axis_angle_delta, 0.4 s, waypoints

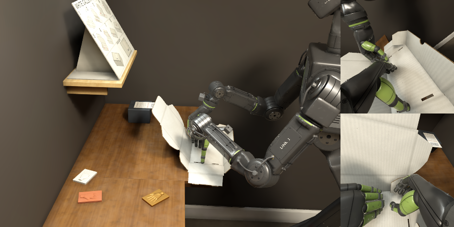R 493 -94 842, -19 34 -92, 92 -27 -29, 29, tips 16 24 124, 21 68 125, 4 69 125, -13 70 122, -28 72 110. L 446 5 815, 1 -3 -100, -22 97 -4, 96, tips 16 11 122, 21 -106 124, 4 -107 126, -13 -107 122, -28 -104 102. Base. Camera 205 1295 1593, 26 -87 -42, -95 -30 3

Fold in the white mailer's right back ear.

right position: -1.6 -4.1 1.1; rotation: 0.71 -0.64 0.28 9.1; gripper: 3.1; thumb: 0.0 0.0 0.0; index: 0.0 0.2 0.0; middle: 0.0 0.0 0.0; little: 0.0 0.0 0.0
left position: -0.3 0.3 -1.4; rotation: 0.78 0.63 0.03 1.9; gripper: 8.8; thumb: 0.0 -0.4 0.1; middle: 0.0 0.7 0.2; ring: 0.0 0.0 0.0
base: 0.0 0.0 0.0
